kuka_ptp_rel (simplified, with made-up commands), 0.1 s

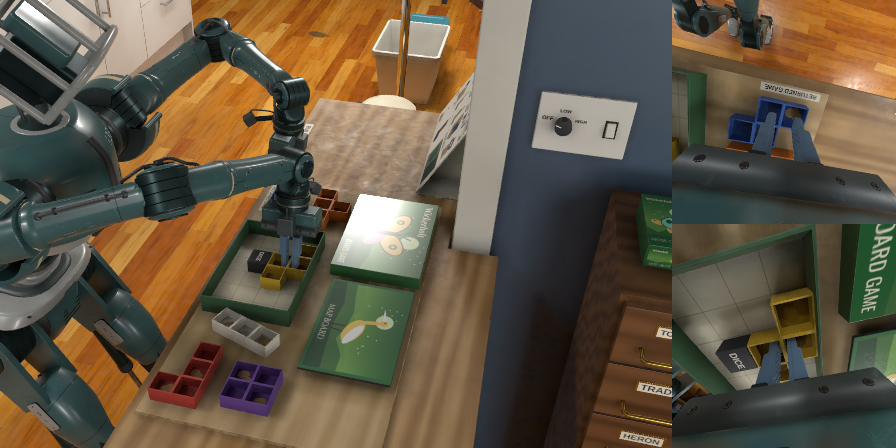R joints 108 -16 -117 60 -62 83 -23, 465 93 40, 0 -19 -98, 100 0 0, 11. L joints 128 70 -126 114 -74 91 -140, 369 337 82, -14 0 -99, 0 100 0, 24. Torso joints 348. Base. Camera 846 -1043 992, -20 79 -58, 97 25 1

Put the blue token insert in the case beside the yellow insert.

R: PTP_REL {A1 0.38, A2 0.08, A3 0.27, A4 0.00, A5 0.16, A6 0.36, A7 -0.06}
R: GRIP(19.1)
L: PTP_REL {A1 -0.38, A2 -0.08, A3 -0.07, A4 -0.06, A5 -0.21, A6 -0.39, A7 0.22}
